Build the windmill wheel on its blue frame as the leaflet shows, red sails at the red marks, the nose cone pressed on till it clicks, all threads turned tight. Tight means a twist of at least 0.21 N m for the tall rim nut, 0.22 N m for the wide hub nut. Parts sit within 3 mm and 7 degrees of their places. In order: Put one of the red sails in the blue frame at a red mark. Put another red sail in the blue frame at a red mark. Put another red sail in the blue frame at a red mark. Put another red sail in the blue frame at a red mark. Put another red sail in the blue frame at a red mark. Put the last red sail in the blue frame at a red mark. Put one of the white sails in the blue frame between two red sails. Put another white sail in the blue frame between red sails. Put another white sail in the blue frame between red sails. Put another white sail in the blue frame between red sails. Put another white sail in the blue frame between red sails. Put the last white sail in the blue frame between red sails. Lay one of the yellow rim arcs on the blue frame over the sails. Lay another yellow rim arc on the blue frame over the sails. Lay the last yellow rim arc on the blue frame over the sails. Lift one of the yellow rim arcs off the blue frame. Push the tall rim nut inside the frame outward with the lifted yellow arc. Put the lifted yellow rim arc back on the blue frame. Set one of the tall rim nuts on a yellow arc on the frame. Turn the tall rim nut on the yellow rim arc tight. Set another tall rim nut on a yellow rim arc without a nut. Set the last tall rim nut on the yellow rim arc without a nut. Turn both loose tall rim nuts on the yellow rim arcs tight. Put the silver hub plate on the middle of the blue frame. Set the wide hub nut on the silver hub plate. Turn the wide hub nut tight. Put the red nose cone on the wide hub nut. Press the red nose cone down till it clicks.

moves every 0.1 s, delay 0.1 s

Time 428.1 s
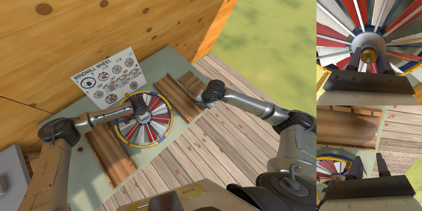C569 R565655309500600500583500444037e636607268 L476677299500600499433500574042e408611259 E485569

L500500500500440500500
L500500500500441500500
L500500499499441500500
L500501500499440501500
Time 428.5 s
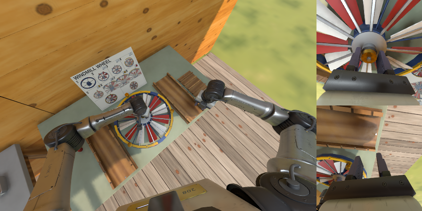C569 R565655309500600500583500444037e636607268 L476677299501600499400501499042e409618254 E485569

L500501500500440501500e505516490
L500500500500440501500
L500500500500440500500
L500500500500440500500
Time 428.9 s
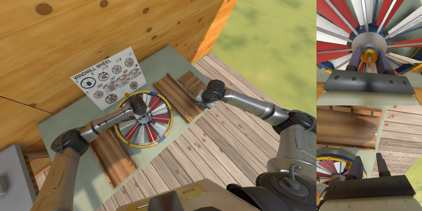C569 R565655309500600500583500444037e636607268 L476677299501600499435500424042e411625250 E485569

L501500500500440500500e508518487
L500500500500444501500
L500501500500464501500
hold
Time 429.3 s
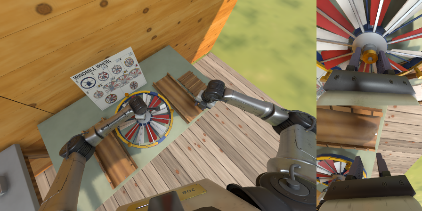C569 R565655309500600500583500444037e636607268 L476677299501600499501499400042e414632245 E485569

L500500500501498500500
hold
hold
L500500500500500500460
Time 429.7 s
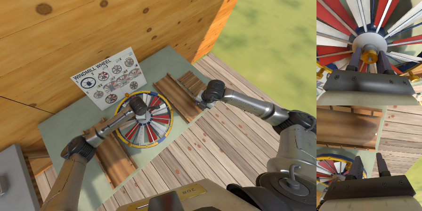C569 R565655309500600500583500444037e636607268 L476677299501600500504500400042e414632245 E485569

L500500500500500500460
L500500500500500500460
L500500500
L500500500500500500460
hold
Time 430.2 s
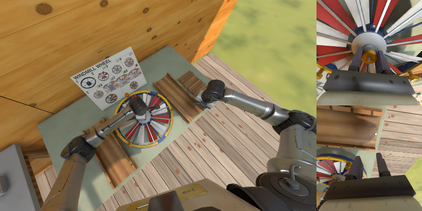C569 R565655309500600500583500444037e636607268 L476677298501600500503500400035e414632245 E485569

L500500502500504500500
L500500502500524500500
L500500502500545500500
L500500502500557500500e490480515
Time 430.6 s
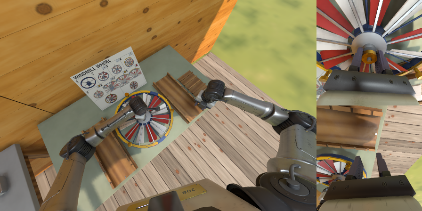C569 R565655309500600500583500444037e636607268 L476677298501600500482500402035e414631245 E485569

L500500501500560500500
L500500501500560499500
L500500501500560499500e493480514
L500500501500560499500
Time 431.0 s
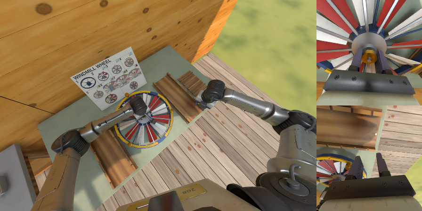C569 R565655309500600500583500444037e636607268 L476677299501600499416500446035e410623251 E485569

L500500501500561499500
L500500501500560499500
L500500501501560499500e497481511
L500500501500561499500
